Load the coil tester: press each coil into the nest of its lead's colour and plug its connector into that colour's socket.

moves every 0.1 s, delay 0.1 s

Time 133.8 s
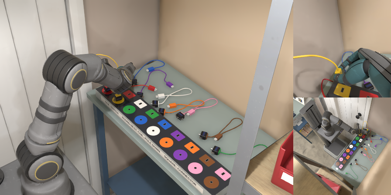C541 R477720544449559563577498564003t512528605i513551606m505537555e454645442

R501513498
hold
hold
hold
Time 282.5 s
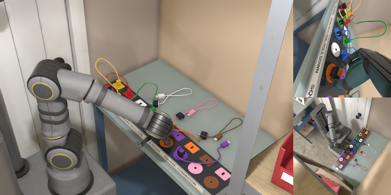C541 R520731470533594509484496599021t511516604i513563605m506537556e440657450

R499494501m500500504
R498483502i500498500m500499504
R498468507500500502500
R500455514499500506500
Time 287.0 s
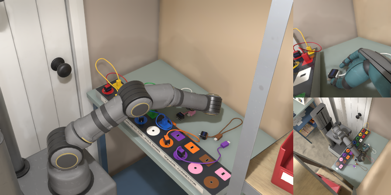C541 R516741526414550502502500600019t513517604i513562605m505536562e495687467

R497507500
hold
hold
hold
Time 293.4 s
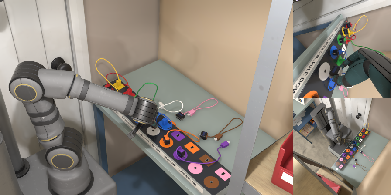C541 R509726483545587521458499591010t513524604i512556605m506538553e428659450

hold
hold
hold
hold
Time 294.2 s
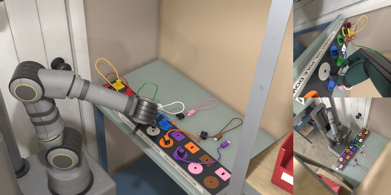C541 R509726483545587521458499591010t513524604i512556605m506538553e428659450

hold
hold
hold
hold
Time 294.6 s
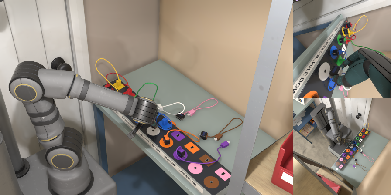C541 R509726483545587521458499591010t513524604i512556605m506538553e428659450

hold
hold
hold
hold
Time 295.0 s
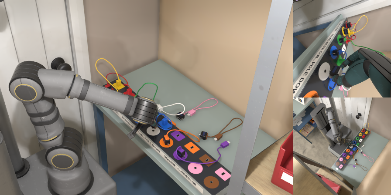C541 R509726483545587521458499591010t513524604i512556605m506538553e428659450

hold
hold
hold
R501503500
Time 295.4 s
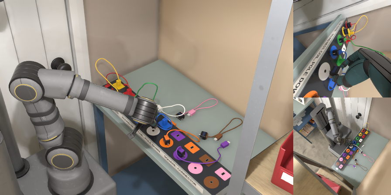C541 R509726483545587521458499591010t513524604i512556605m506538553e428659450

R502506500500500499500
R502508501
R501508501
R501507500
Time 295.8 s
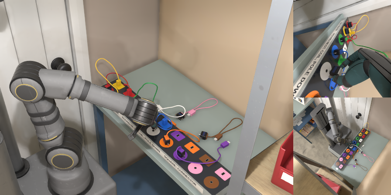C541 R509727483545587521458499591010t513524604i512556605m506538553e428659450

R501506500
R501506500
R501506500499500501500
R501504500497500505500
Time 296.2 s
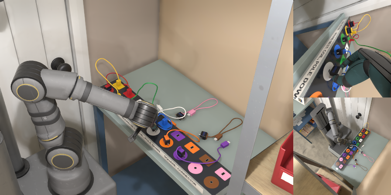C541 R510729484545587521458500591010t513524604i512556605m506538553e429658450

R502503501495500510500
R503501501494500514500
R503500501494500515500
R502500501495500511500
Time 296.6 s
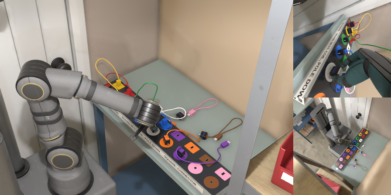C541 R510731483538591517458500591010t513524604i512556605m506538553e433658450

hold
hold
hold
hold
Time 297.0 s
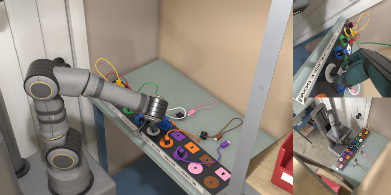C541 R510730484529595513459500591010t512524604i512556605m506538553e437657450

R501501500t502519494i503482494
R501503500501500499500t504528488i505474489m500500501
R501504500502500497500t504531486i505471487
R500506500
R500507501m500500499
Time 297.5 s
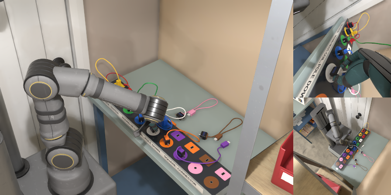C541 R510731483530594514458500591009t512525604i512556605m506537553e437657450

R501508501i505471487
R501508501
R501508501
Rt507531486
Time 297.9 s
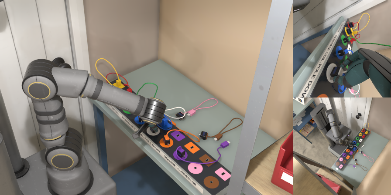C541 R509731483531594515459499591009t510525604i512556605m506537552e436657450

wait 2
R502506501t503516495i503485495
R501504501500500500500t499500500i500499500
R501502501t500499500i500501500
R501500500t500499500i500502500
Rt501499500i500503500
Rt500498499i500503500
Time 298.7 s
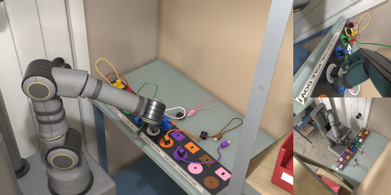C541 R509731483532594515458499591013t510522604i512557605m506537552e436657450

Rt501493500i500507501m500499504
Rt502493500i500508501m500499505
Rt503495500i501507500
Rt502499500i500501500m500500505
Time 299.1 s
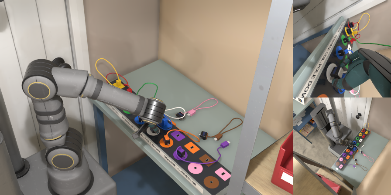C541 R509731483532594515458499591021t511516604i512564606m506536556e436657450

R500494500i500497500m500500505
R499485500
R500472501500500501500m499500503
R503460505498500504500
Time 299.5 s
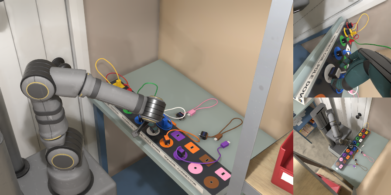C541 R509729483532594515459499591021t512516604i513563605m506536561e435657450

R509455512497500508500
R518457522495500511500
R526465530494500513500
R531476537494500514500
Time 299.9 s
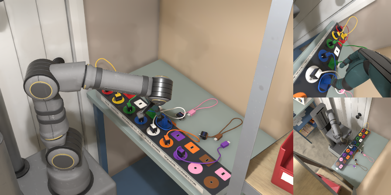C541 R512715488523597511459499591020t512516604i513562605m505536562e437657450

R531486537495500513500
R527494534496500509500
R519498524498500505500
R510500514
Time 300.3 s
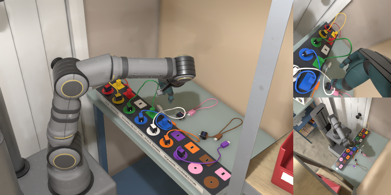C541 R521710499510599505459499591020t512516604i513562605m505536562e454658453

hold
hold
hold
hold
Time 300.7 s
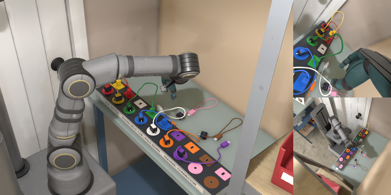C541 R523710501509599505459499591020t512516604i513562605m505536562e458659454

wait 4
R502501505500503502500
R503502510500507504500
R504503514499513507500
R503503514499517510500
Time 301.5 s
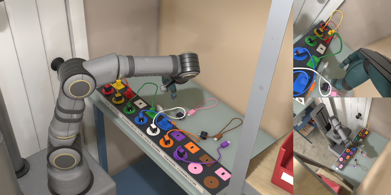C541 R523710503507600505461498592020t512516604i513562605m505536562e458659454

R503504513499520511500
R503506511499521512500
R503507510499522512500
R503507510499522512500
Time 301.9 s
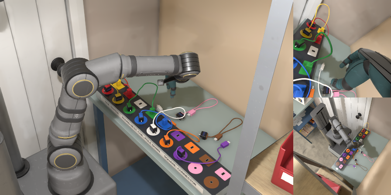C541 R524712507496600503482496598020t512516604i513562605m505536562e460660455

R503508509500522511500
R502509509500521511500
R502509508499521511500
R502509507499521512500
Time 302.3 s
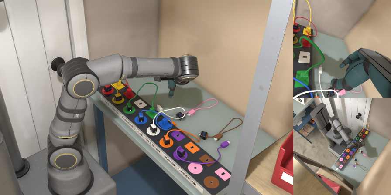C541 R524714510484599505507496600020t512516604i513562605m505536562e460660456

R501510506499522512500
R501511505499522512500
R500511505499522511500
R500512504499521511500
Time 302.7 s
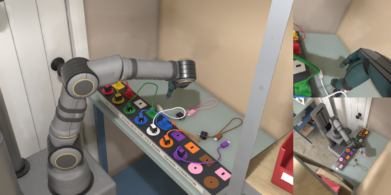C541 R524717513472596509532500595020t512516604i513562605m505536562e459659456

R500512504499521511500
R500512503499521512500
R500512503499522512500
R500512502499522512500
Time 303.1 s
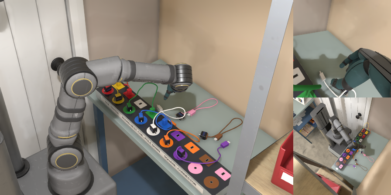C541 R523721514462591516554507584020t512516604i513562605m505536562e458659456

R500512501499522511500
R499513500499522511500
R499514500499521511500
R498516500499520511500
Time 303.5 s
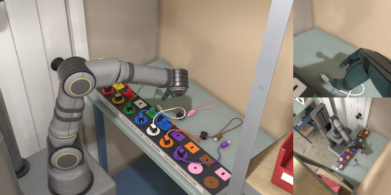C541 R523725515456586525572517568020t512516604i513562605m505536562e457659456

R497520499500516509500
R496523498500511506500
R497518498
hold
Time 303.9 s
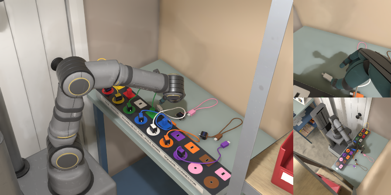C541 R522731515453581534581525553020t512516604i513562605m505536562e457659456

R500504500
hold
hold
hold
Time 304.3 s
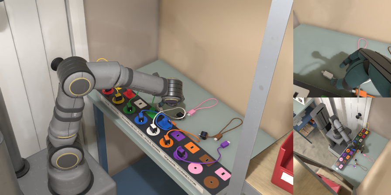C541 R521734515452581535582526551020t512516604i513562605m505536562e457659456

R497503503500501501500t500504500i500494500
R494507506500502502500
R490513509501503503500
R490517509501504503500t500504501
R491518507t500502500i500496499
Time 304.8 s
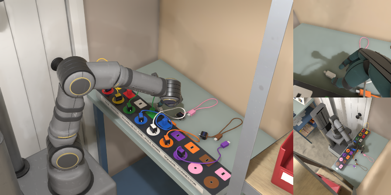C541 R520736517452580536582527550015t512519604i513558606m505536562e457659456

R494516505t501511497i502487496m500500498
R497512503500501501500t500502499i500498499m500501500
R499508502t500500501i500503501
Rt500496501i499507502m500500501
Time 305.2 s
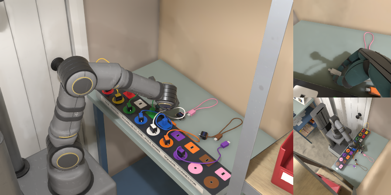C541 R517741519451579538583529548004t513526603i514549603m505536561e458659457

R500502500
Rt500499500
Ri499503500
hold
Ri499504501
Rt500505500i499499501
Ri500498501
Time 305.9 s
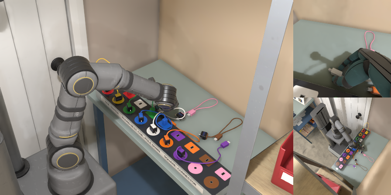C541 R517742519451578538583529547011t513522604i513555605m505536562e459659457

Rt500505500i500497500
Rt500504500i500495500
Rt500504500i500495500
Rt500504500
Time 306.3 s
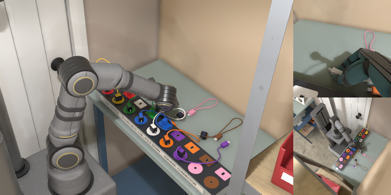C541 R517742519451578538583529547004t513527604i513551605m505536562e459659457

Rt500502499i500499499
Rt501506498i501495498m500500499
Rt501509497i502491497m500500497
Rt500506498i501494498
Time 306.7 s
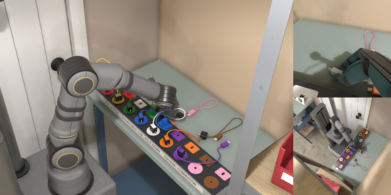C541 R517743519451578538583529547001t513529604i513550605m505536562e459659457

R501500500t500503499i500497499
Rm500500497
hold
hold
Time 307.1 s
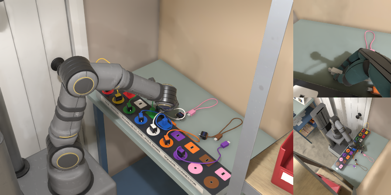C541 R517743519451578538583529547002t513528604i513549605m505537558e459659457

R501498500
R501494500e501494498
R500487500e501486498
R500479499e501478499
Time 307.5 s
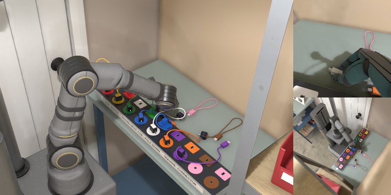C541 R517742519451578538583529547002t513528604i513549605m505537557e459659457

R500472500e499473499
R501465500e497471499
R501466500e497471499
R501469500e498472500
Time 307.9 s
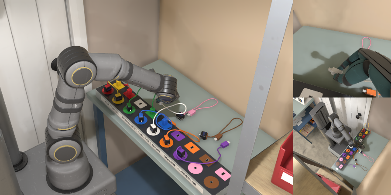C541 R517732519451578538583529547002t513528604i513549605m505537557e458651456

R500472500e499473500
R500473500e500473500
R501473500e500473500
R501474500e500473500
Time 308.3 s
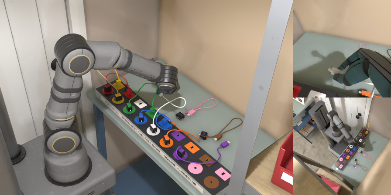C541 R517722519451578538583529547002t513528604i513549605m505537557e458642456

R501474500e500473500
R500474500e500473500
R500473499e500473500
R501473499e500473500
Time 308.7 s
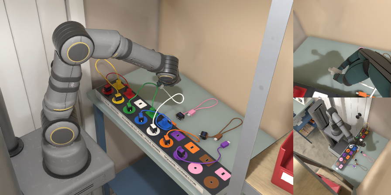C541 R517714519451578538583529547002t513528604i513549605m505537557e458633456

R501475500e501473500
R501479500e503474501
R500486500e503481500
hold
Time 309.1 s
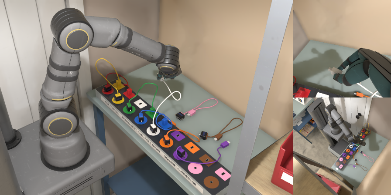C541 R517706519451578538583529547002t513528604i513549605m505537557e458624457

hold
R501499500
hold
hold
R498503503497502500500t500506498i501495498m500500499
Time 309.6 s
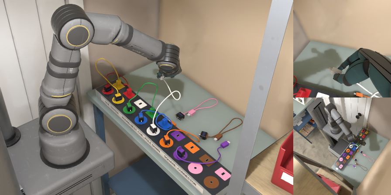C541 R517705519451578538583529547002t513528604i513549605m505537557e459622457

R495506507493504500500i501494498m500501498
R493508509487507500500t500507498m500500498
R493507509483510500500m500500498
R494506509480512500500m500500498
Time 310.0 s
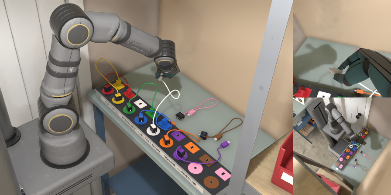C541 R515707521452581533585534540001t513529604i513549605m505537555e458622457

R494506508480512500500
R495507507479513500500
R495507506479513500500
R495507505479513500500
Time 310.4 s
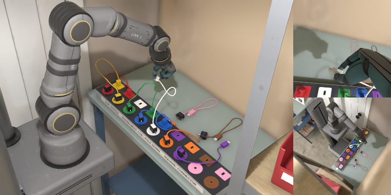C541 R513710523455587519589541519001t512529604i513549605m505537554e458622461

R495507505479513500500
R494508504478513500500
R494508504478513500500
R494508503478513500500
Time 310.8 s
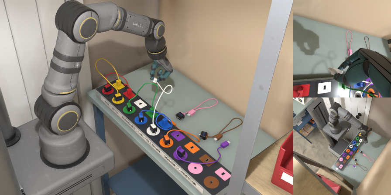C541 R511712524457590504590543496001t512529604i513549605m505537554e460624467

R494508502479513500500
R494508501479513500500
R493508500479513500500
R493508499479513501500t502506499
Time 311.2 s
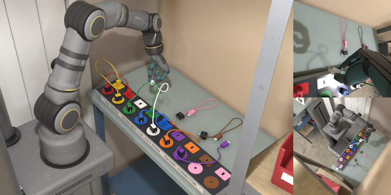C541 R509715524456589488587540472001t512529604i513549605m505537554e464628476

R493508499479512501500
R493508498479512501500
R492507497479512501500
R492507496478512501500
